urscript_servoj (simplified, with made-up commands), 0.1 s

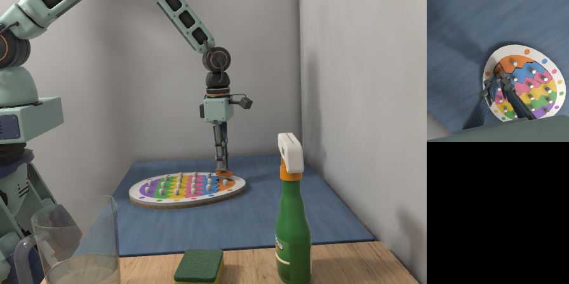R joints -2 51 5 94 -7 35 26, 557 54 65, 0 0 -100, -26 -97 0, 11. Torso joints 387. Base. Camera 542 -1088 373, -1 98 -21, 100 -1 -6
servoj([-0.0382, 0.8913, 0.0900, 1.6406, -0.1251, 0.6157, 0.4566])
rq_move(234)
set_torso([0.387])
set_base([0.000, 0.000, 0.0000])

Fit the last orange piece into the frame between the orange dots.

servoj([-0.0378, 0.9225, 0.0881, 1.6314, -0.1298, 0.5926, 0.4495])
rq_move(255)
set_base([0.000, 0.000, -0.0001])
